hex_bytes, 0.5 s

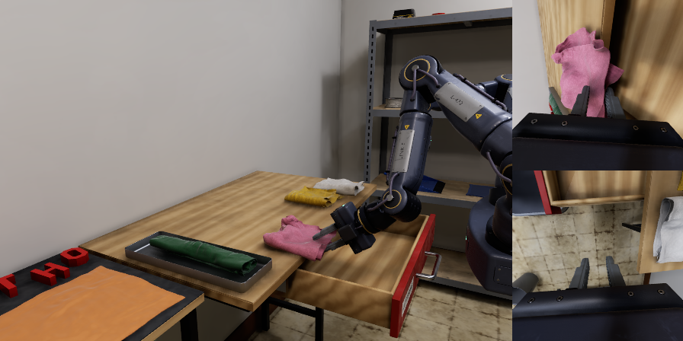R 517 322 1283, -7 100 4, -86 -8 51, 28. L 154 410 893, -70 58 42, 49 82 -30, 26. Base. Camera 1219, -1 24 97, 100 3 0

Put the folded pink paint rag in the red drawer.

800800800800800800BF67FB80180C8177FF803D58800800800
